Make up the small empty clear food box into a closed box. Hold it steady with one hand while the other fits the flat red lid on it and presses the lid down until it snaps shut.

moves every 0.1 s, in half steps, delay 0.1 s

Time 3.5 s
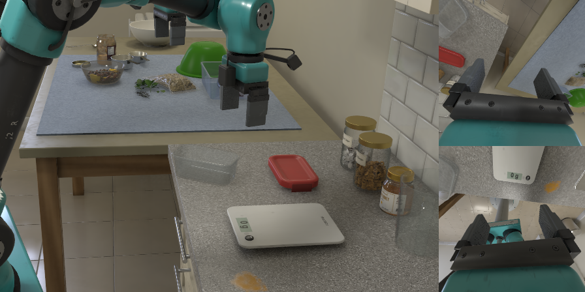C523 R515603531499600500546500411094 L470592653501600500454500589094

hold
R502500506500498500500 L497502495499496498500
R505502516500496500495 L495506489497488495500
R512506530500492500500 L492514477495476489500
R518508548500484500495 L489522464492464484500
R522510557500480500500 L486524459486456483500
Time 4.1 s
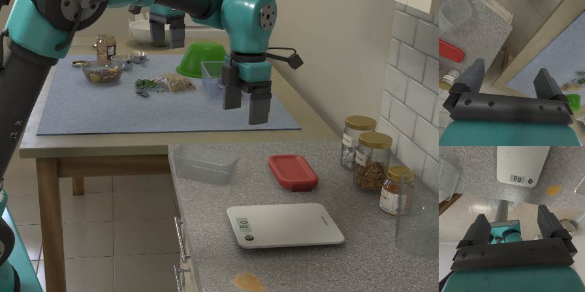C523 R517604536499600500550500414085 L469595649507600498442506582094

R524514560500478500495 L486530459483452480500
R525516562500476500500 L489532460482450479500
R524516563502474499494 L490532462478450481500
R524518563502472499500 L489532464477452482500
R525520562500472500494 L489532464475452483500
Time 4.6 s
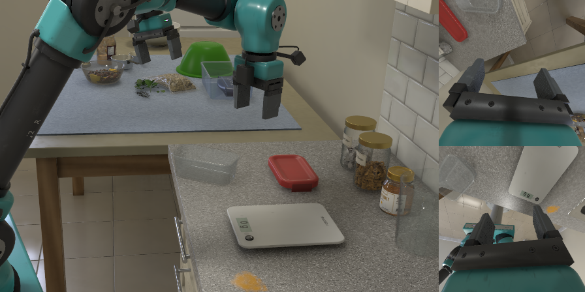C523 R525608555499600500571500429073 L465604637531594488414533540094

R525522562500472500500 L492534465471452485500
R524524560500470500494 L493534467470454486500
R523524559501470497500 L492534469470458486500
R523528559501470497493 L495536470468458487500
R522528557500468500500 L497534469465458487500
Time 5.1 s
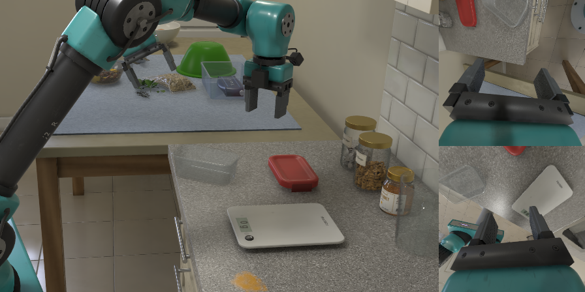C523 R531614570500600500587500450057 L463613629549585480413548494094

R524530556500468500494 L498534471464460488500
R522534557502466499500 L498538471460460490500
R522538553500466500495 L498538471459462491500
R520538546500468500500 L501536471460466490500
R518538543502470499500 L503536475461470491500
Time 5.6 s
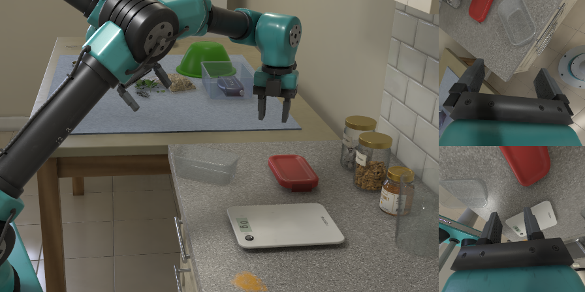C523 R537624586499600500598501479043 L463623620566570474430545445094

R517540541502472499495 L503536475460472492500
R515544538499472498500 L506536475458474494500
R514548534499472498500 L508536476458476494500
R512552530500474500500 L511538476455478493500
R510556527500474500500 L514540474454478494500
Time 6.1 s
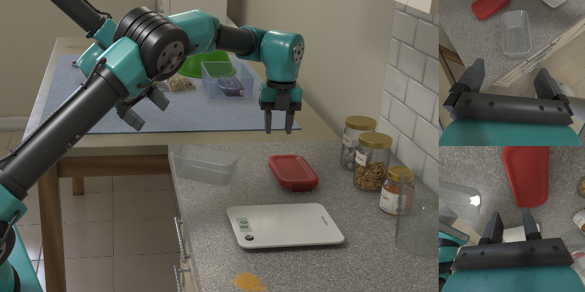C523 R541636596500600500600500507038 L465633613578554469451522416094

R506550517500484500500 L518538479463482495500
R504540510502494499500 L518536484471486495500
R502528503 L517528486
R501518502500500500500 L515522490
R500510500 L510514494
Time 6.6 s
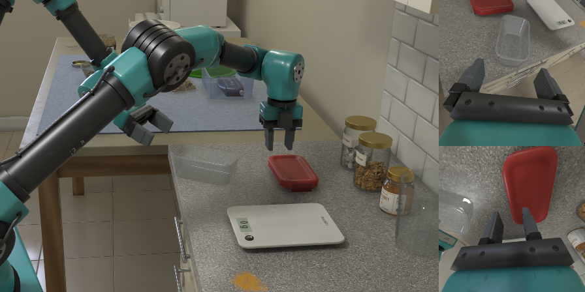C523 R542647599500600500598500517038 L469643609584543466463500407094

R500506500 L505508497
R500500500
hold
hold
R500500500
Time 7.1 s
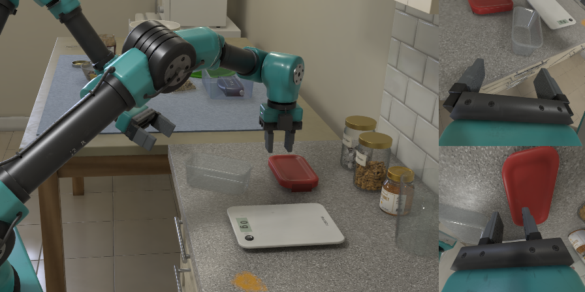C523 R542648600500600500599500517038 L470645608584543466462500407094

hold
hold
L508500486500498500500
L514500470500496500500
L521500456500496500500
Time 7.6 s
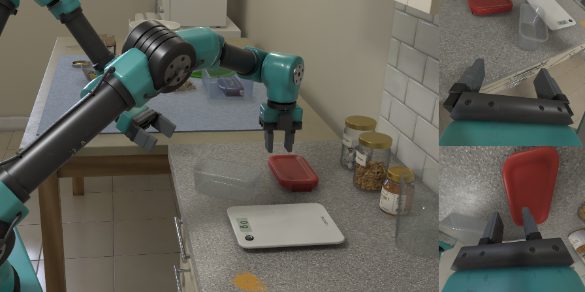C523 R542648599500600500599500517038 L472645606584543467463500407094

L524500449
L521502456499498498500
L514502470
L506500484500500500500
L502498492
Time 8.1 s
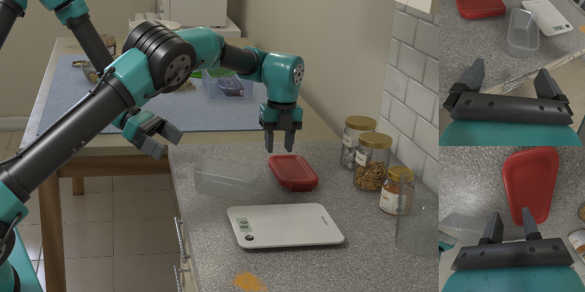C523 R542648600500600500599500517038 L477645595585542469465500406094

hold
hold
hold
R498508501 L511510491
R497516502 L521522477
R498528501 L535536466500502500500
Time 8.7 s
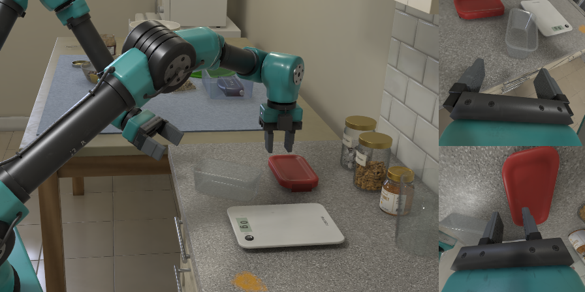C523 R542649600500600500599500517038 L478645594585542469465500406094

R498534501500502500500 L544544458500504500500
R501540502 L554548458
R501536502 L556544465
R500532500 L551534472
R499524498 L542522480
